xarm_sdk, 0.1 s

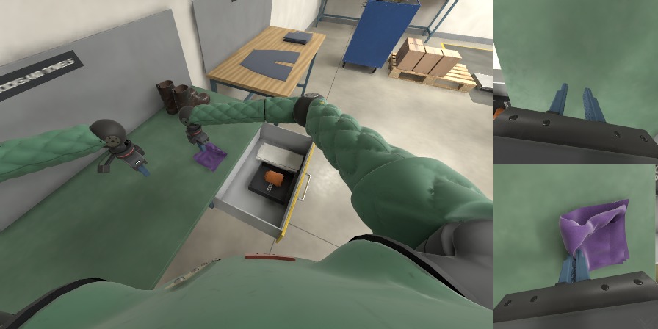R 747 146 241, -7 -8 -99, -68 -72 10, 4. L 560 360 351, 0 0 -100, 67 74 0, 30. Base. Head -8 54. Camera 136 -4 916, 58 -9 -81, -14 -99 1
right.set_servo_cartesian([747.0, 146.3, 240.9, 174.0, -0.1, -43.3])
right.set_gripper_position(29)
left.set_servo_cartesian([560.4, 360.3, 351.1, 179.9, 0.2, 137.6])
left.set_gripper_position(230)
base.move(0.0, 0.0, 0.0)
head.move(-8.0, 53.9)

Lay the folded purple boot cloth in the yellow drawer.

right.set_servo_cartesian([745.1, 143.7, 250.1, 173.9, -0.1, -43.2])
right.set_gripper_position(42)
left.set_servo_cartesian([560.6, 360.5, 350.7, 179.9, 0.2, 137.6])
base.move(0.0, 0.1, 0.0)
